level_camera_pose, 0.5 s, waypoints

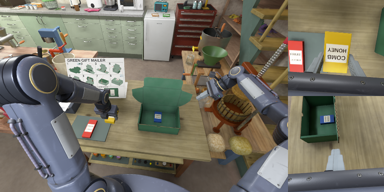R 322 553 507, -58 81 8, 13 0 99, 0. L -193 627 420, 3 99 17, 99 0 -15, 55. Base. Head 11 47. Camera 741, 0 73 69, 100 0 0
R581638377442581508513500599000 L452657355503599517599500485055 B500500500 E500500

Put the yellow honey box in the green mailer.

L498652357502599517599500488053
